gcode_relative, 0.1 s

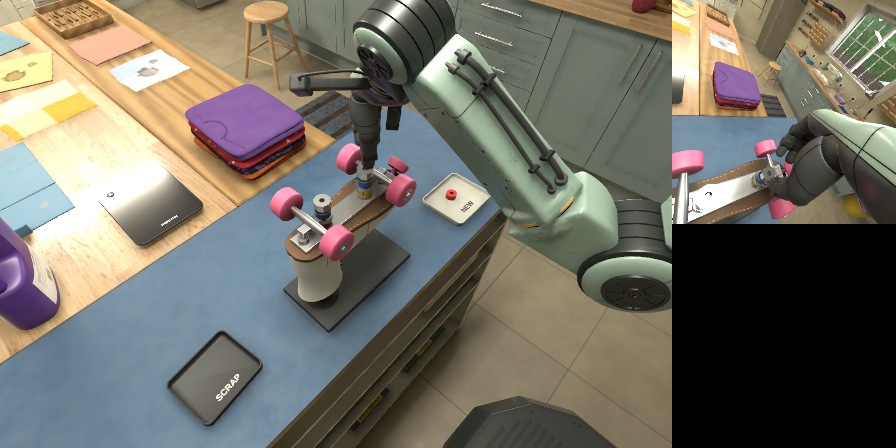R 604 129 306, 0 0 -100, 73 -69 0, 33, tips 20 30 149, 30 82 150, 8 82 149, -13 49 80. Camera 269 484 704, 49 -42 -76, -68 -74 -3

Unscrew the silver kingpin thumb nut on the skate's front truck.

G91 G1 X0.4 Y0.5 Z-2.2 A0.0 B0.0 C-1.6 S32.5
